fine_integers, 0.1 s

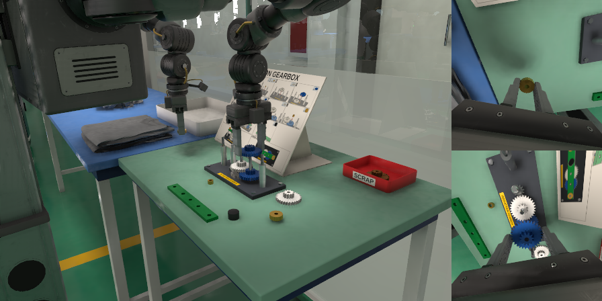R 442 -87 904, 0 0 -100, 99 -11 0, 62. L 422 234 893, 0 0 -100, -49 -87 0, 28. Base. Camera -143 -775 1220, 56 76 -33, 80 -60 -5
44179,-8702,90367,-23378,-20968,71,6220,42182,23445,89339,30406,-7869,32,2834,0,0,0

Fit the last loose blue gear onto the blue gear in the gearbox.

44305,-8657,90130,-23388,-20993,-33,5221,42153,23407,89362,30411,-7872,35,0,21,0,3
